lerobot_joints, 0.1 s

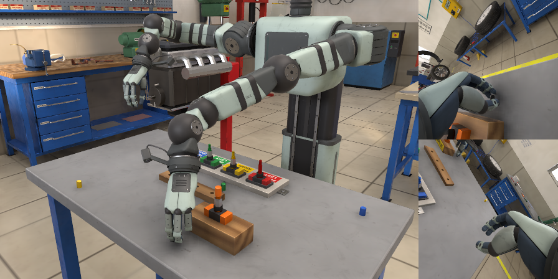R joints 156 87 34 124 63 5 -69, 431 -349 154, 0 1 -100, 97 26 0, 22, tips 12 22 104, 20 56 105, 5 57 105, -8 34 55. L joints 84 -21 -15 20 27 -44 41, 700 116 19, -1 0 -100, -76 -64 0, 10, tips 13 -28 105, 20 -50 105, 6 -51 105, -9 -34 55. Torso joints 767. Base. Camera 1074 538 411, -70 -63 -34, -67 74 0
{"right_j1.pos": 156.2, "right_j2.pos": 87.1, "right_j3.pos": 34.4, "right_j4.pos": 123.8, "right_j5.pos": 62.6, "right_j6.pos": 4.9, "right_j7.pos": -69.1, "right_grip.pos": 27, "right_thumb_x.pos": 12.1, "right_thumb_y.pos": 22.2, "right_thumb_z.pos": 104.3, "right_index_x.pos": 19.6, "right_index_y.pos": 56.3, "right_index_z.pos": 104.9, "right_middle_x.pos": 5.2, "right_middle_y.pos": 56.8, "right_middle_z.pos": 105.0, "right_ring_x.pos": -8.5, "right_ring_y.pos": 33.6, "right_ring_z.pos": 55.0, "left_j1.pos": 84.1, "left_j2.pos": -20.7, "left_j3.pos": -15.5, "left_j4.pos": 19.7, "left_j5.pos": 27.5, "left_j6.pos": -44.1, "left_j7.pos": 41.3, "left_grip.pos": 12, "left_thumb_x.pos": 12.6, "left_thumb_y.pos": -27.6, "left_thumb_z.pos": 104.5, "left_index_x.pos": 19.7, "left_index_y.pos": -49.7, "left_index_z.pos": 105.1, "left_middle_x.pos": 5.5, "left_middle_y.pos": -50.7, "left_middle_z.pos": 105.2, "left_ring_x.pos": -8.5, "left_ring_y.pos": -34.0, "left_ring_z.pos": 55.2, "t1.pos": 767.1, "forward.pos": 0.0, "left.pos": 0.0, "turn_left.pos": 0.0}

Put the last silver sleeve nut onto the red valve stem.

{"right_j1.pos": 156.2, "right_j2.pos": 87.1, "right_j3.pos": 34.4, "right_j4.pos": 123.8, "right_j5.pos": 62.6, "right_j6.pos": 4.9, "right_j7.pos": -69.1, "right_grip.pos": 27, "right_thumb_x.pos": 11.8, "right_thumb_y.pos": 21.6, "right_thumb_z.pos": 104.3, "right_index_x.pos": 20.1, "right_index_y.pos": 56.5, "right_index_z.pos": 104.8, "right_middle_x.pos": 5.2, "right_middle_y.pos": 57.2, "right_middle_z.pos": 105.0, "right_ring_x.pos": -8.5, "right_ring_y.pos": 33.5, "right_ring_z.pos": 54.6, "left_j1.pos": 84.2, "left_j2.pos": -20.6, "left_j3.pos": -15.4, "left_j4.pos": 19.7, "left_j5.pos": 27.5, "left_j6.pos": -44.0, "left_j7.pos": 41.3, "left_grip.pos": 0, "left_thumb_x.pos": 13.6, "left_thumb_y.pos": -37.6, "left_thumb_z.pos": 101.8, "left_index_x.pos": 18.8, "left_index_y.pos": -43.8, "left_index_z.pos": 104.4, "left_middle_x.pos": 5.0, "left_middle_y.pos": -47.2, "left_middle_z.pos": 103.6, "left_ring_x.pos": -8.5, "left_ring_y.pos": -34.0, "left_ring_z.pos": 52.2, "t1.pos": 767.1, "forward.pos": 0.0, "left.pos": 0.0, "turn_left.pos": 0.0}
